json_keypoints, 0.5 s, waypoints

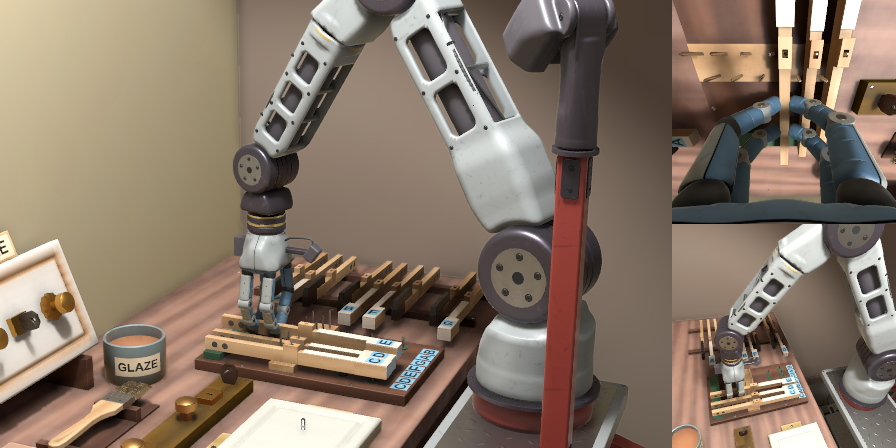R 744 -106 66, 1 0 -100, -3 100 0, 5, tips 19 -9 146, 18 12 146, -18 11 146, -18 -10 146. Camera 11 1376 708, 37 -89 -28, -92 -39 1
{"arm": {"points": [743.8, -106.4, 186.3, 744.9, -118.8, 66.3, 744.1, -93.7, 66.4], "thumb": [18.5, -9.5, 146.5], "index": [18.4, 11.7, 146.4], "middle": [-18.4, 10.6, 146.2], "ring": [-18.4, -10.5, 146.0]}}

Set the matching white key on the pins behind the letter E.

{"arm": {"points": [741.9, -106.0, 180.1, 744.4, -116.1, 60.1, 743.8, -96.1, 60.1], "thumb": [18.4, 8.5, 137.3], "index": [18.4, -13.9, 133.1], "middle": [-18.4, -14.5, 133.0], "ring": [-18.4, 12.9, 133.5]}}
